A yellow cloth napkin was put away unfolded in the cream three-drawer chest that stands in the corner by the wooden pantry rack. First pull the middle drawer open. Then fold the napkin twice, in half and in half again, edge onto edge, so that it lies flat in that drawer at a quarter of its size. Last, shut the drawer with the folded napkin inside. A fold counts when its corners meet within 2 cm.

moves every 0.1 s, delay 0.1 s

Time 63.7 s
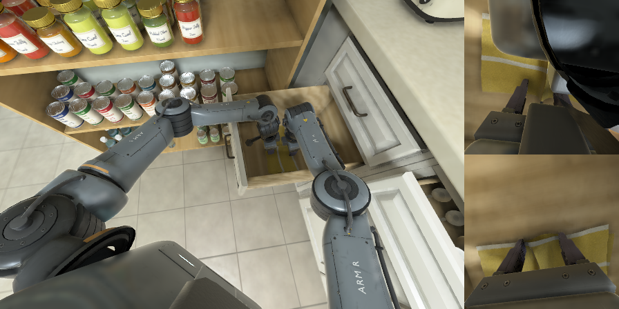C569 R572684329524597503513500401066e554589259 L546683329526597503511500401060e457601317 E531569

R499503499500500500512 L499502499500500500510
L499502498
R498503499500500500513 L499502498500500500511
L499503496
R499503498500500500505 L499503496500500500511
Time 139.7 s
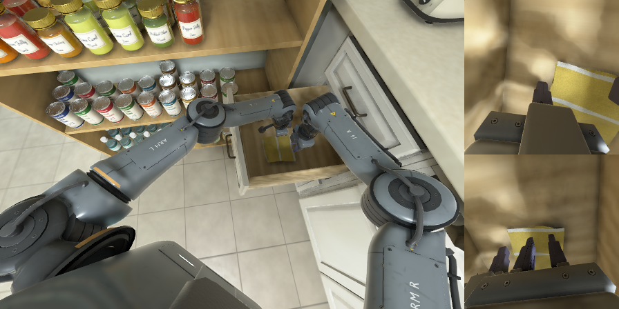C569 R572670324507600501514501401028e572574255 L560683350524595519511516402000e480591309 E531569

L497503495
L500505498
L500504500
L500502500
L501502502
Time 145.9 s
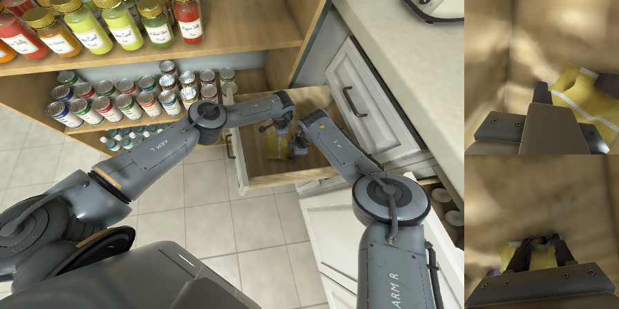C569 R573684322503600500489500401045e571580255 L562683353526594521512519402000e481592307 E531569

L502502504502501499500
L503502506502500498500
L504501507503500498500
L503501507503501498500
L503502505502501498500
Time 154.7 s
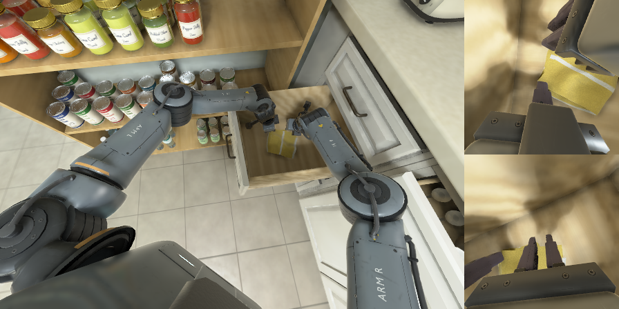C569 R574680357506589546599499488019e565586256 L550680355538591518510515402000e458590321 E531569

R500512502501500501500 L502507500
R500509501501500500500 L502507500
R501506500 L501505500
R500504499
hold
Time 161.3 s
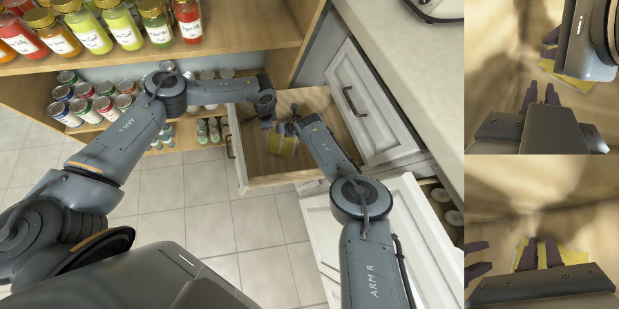C569 R561682356490588546599503515019e566587256 L541671353524596516511513402020e457583323 E531569

R511486495498509499500
R516493493497513499500
R518499491497515500500
R519501490497516500500
R520502489497517500500
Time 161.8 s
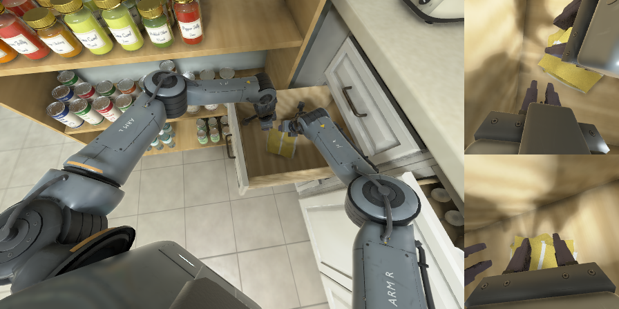C569 R569678353501590543600502493044e571583255 L541671353524596516511513402020e457583323 E531569

R519501490497517500500
R519502490497516499500
R515502492497513499500
R510501494498509500500
R505500497499505500500
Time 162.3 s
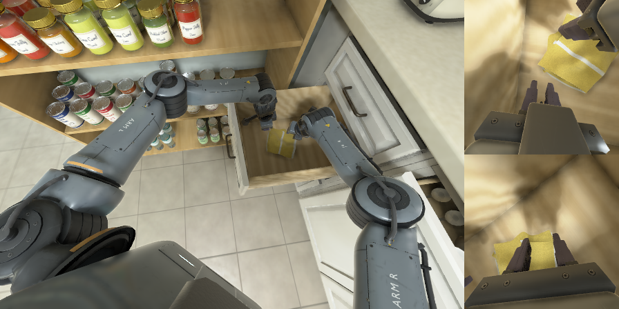C569 R578678348513592536594500465044e571584254 L541671353524596516511513402020e457583323 E531569

R502500499
hold
hold
hold
R497502500
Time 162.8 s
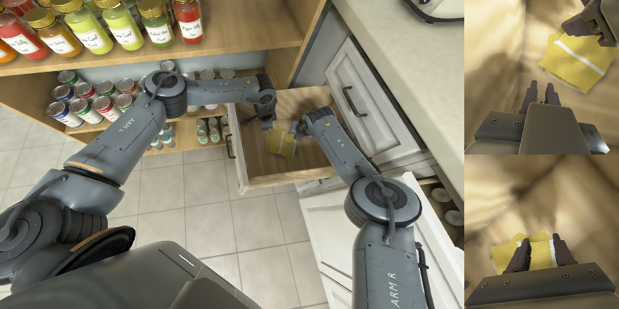C569 R579679347514593535593500463044e570584255 L541671353524596516511513402020e457583323 E531569

R495505500
R494509499
R496511499
R498510499
R500507500
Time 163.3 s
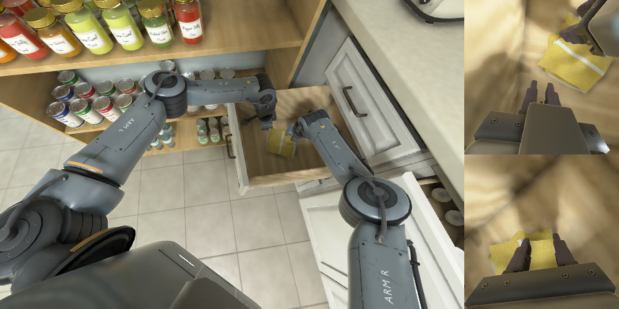C569 R577683347514593535593500463044e568587255 L541671353524596516511513402020e457583323 E531569

R500504500
hold
R500503499500500500493
hold
hold
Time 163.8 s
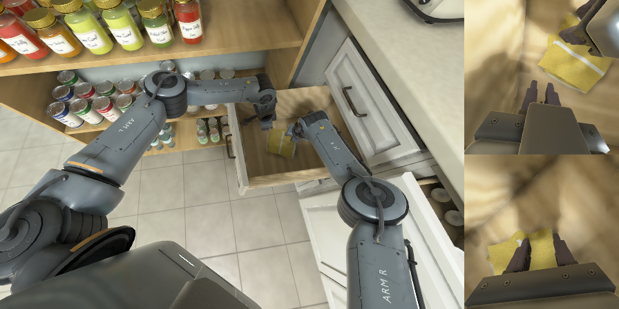C569 R577683347514593535593500463044e568587255 L541671353524596516511513402020e457583323 E531569

hold
R501503499500500499492
hold
hold
R501504498
R501504498499500500492
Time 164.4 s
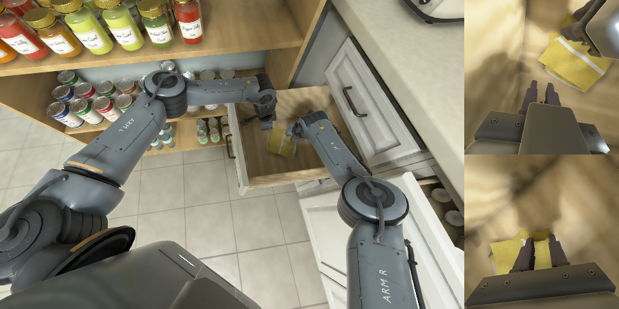C569 R577683347514592536593500463030e568587255 L541671353524596516511513402020e457583323 E531569

R501503498
R501503498500500500492
hold
R500504498
hold
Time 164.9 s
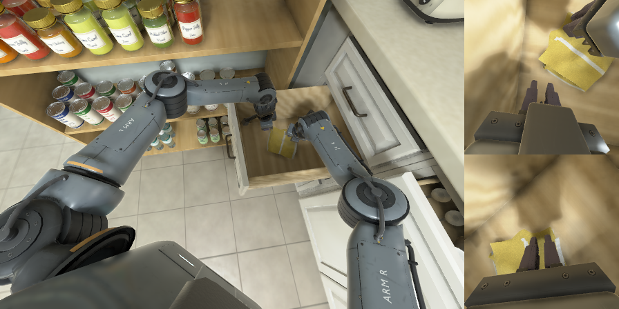C569 R577683347513592536593501463015e568587255 L541671353524596516511513402020e457583323 E531569

R500504498499501499492
R500503498499501499492
R499503498499500500495
R500503498
hold
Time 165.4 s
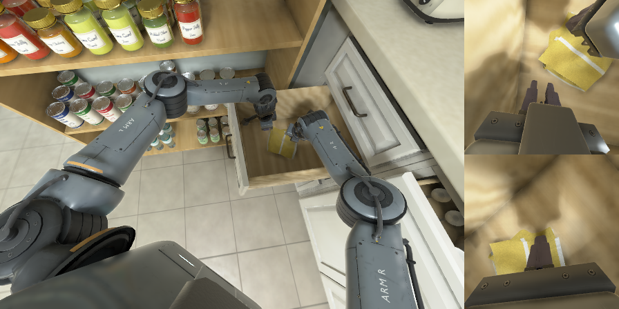C569 R577683347514593535593500463000e567587255 L541671353524596516511513402020e457583323 E531569

R500502498500500500500
R500501498
R500502499
hold
hold
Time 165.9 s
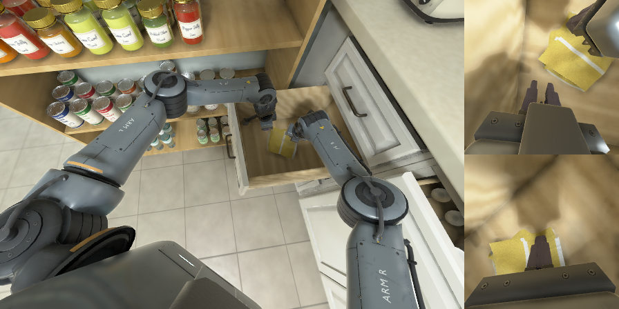C569 R577683347514593535593500463000e568587255 L541671353524596516511513402020e457583323 E531569

hold
R499498499
R499494499500500500540
R499492500500500500540
R499492501500500500540
R498495502500501501540
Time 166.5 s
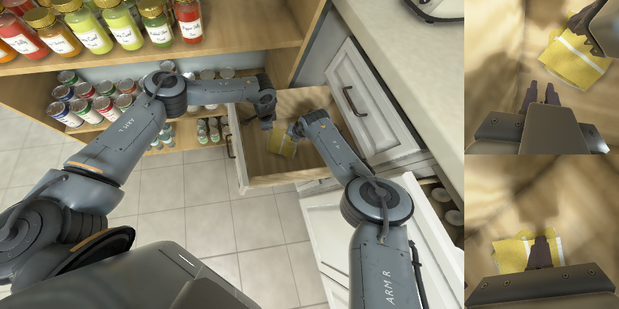C569 R576680347514593535593500463016e569585255 L541671353524596516511513402020e457583323 E531569

R497498502500501501540
R497499501500501500540
R498500501500501500535
R498500501
R497500501500501501500
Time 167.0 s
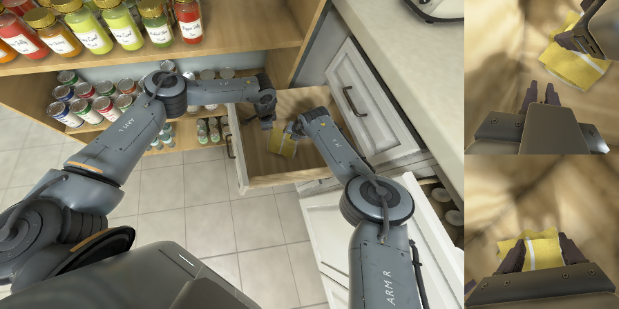C569 R575679348514593535592501461080e568585255 L541671353524596516511513402020e457583323 E531569

R497499501
R498500501
R498501501500501500500
R498504501
R499508500
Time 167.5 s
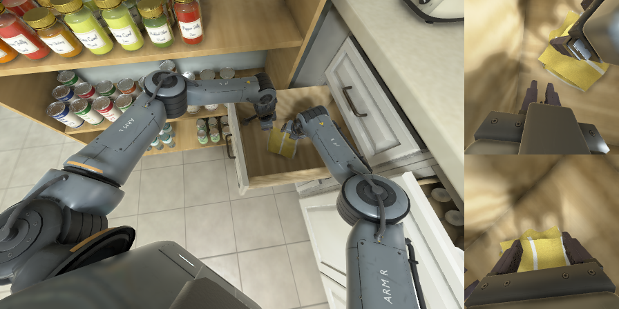C569 R574680348514593535591502460080e566586256 L541671353524596516511513402020e457583323 E531569

R500511500
R500509500
R500506500
R500504500
hold
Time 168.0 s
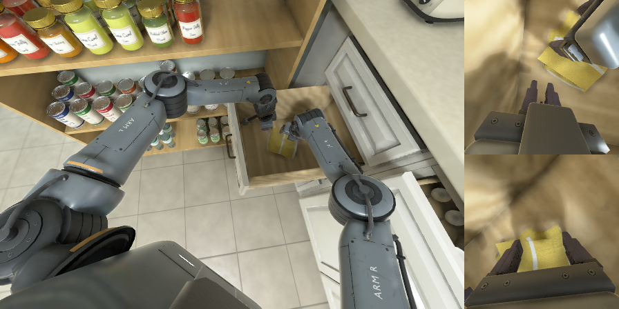C569 R574683349514593535591501460080e564588256 L541671353524596516511513402020e457583323 E531569

R499504499500500501493
hold
R500503499
R499503499500500500504
hold
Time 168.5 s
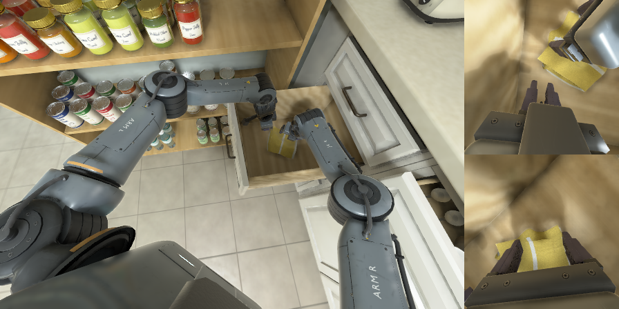C569 R574683349514593535591501459073e564588256 L541671353524596516511513402020e457583323 E531569

hold
R500503499500500501493
R500504499
hold
hold
